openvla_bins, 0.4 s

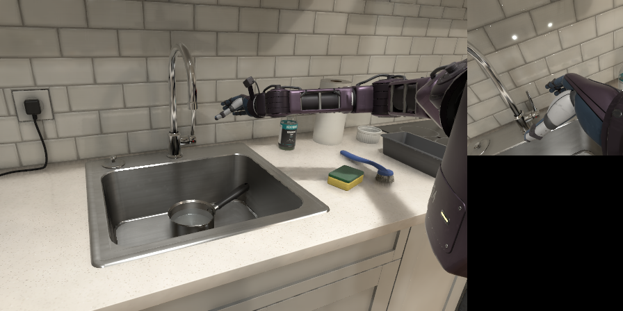R -35 -129 931, -88 32 34, 16 -48 86, 81, tips 13 -11 103, 18 89 104, 3 90 105, -10 90 102, -24 88 86. Camera 581, 3 -92 -38

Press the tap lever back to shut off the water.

done
